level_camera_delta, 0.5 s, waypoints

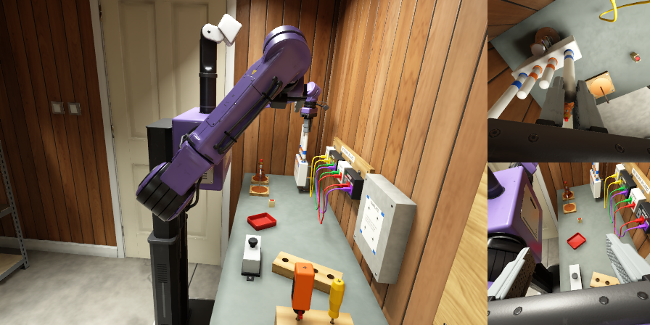R 84 64 690, 6 49 87, 100 0 -7, 94. L 363 267 1475, 0 100 0, -67 0 -74, 17. Base. Camera 642, 1 30 95, 100 -5 0

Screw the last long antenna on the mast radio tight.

R499500500 L499500501500500500512 B500500500
